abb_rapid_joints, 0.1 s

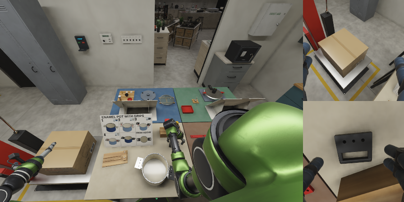R joints 24 -3 95 -38 -106 -74, 356 -415 955, -1 0 -100, 72 69 0, 96, tips 0 -57 145, 12 56 147, -12 56 147. L joints 31 -1 129 53 -84 68, 561 366 1266, 82 22 -53, 25 -97 0, 126, tips 0 75 145, 12 -74 147, -12 -74 147. Torso joints 839. Base. Camera 103 -40 1848, 61 -35 -71, -50 -87 0
T_ROB_R: MoveAbsJ [24.0,-3.5,95.4,-38.2,-105.7,-74.0], vmax, fine, tool0;
T_ROB_R: g_MoveTo 95.7;
T_ROB_R: Set_thumb [0.0,-57.2,145.3];
T_ROB_R: Set_index [11.5,55.6,146.6];
T_ROB_R: Set_middle [-11.5,55.7,146.7];
T_ROB_L: MoveAbsJ [30.7,-1.3,128.9,53.3,-83.8,67.8], vmax, fine, tool0;
T_ROB_L: g_MoveTo 126.1;
T_ROB_L: Set_thumb [0.0,75.2,145.4];
T_ROB_L: Set_index [11.5,-74.1,146.5];
T_ROB_L: Set_middle [-11.5,-74.1,146.5];
Set_torso [839.3];
Set_base [0.0,0.0,0.0];

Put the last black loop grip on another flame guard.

T_ROB_R: MoveAbsJ [23.7,-3.6,93.0,-37.8,-104.0,-72.3], vmax, fine, tool0;
T_ROB_R: g_MoveTo 96.5;
T_ROB_R: Set_thumb [0.0,-57.0,145.1];
T_ROB_R: Set_index [11.5,55.9,146.6];
T_ROB_R: Set_middle [-11.5,56.0,146.7];
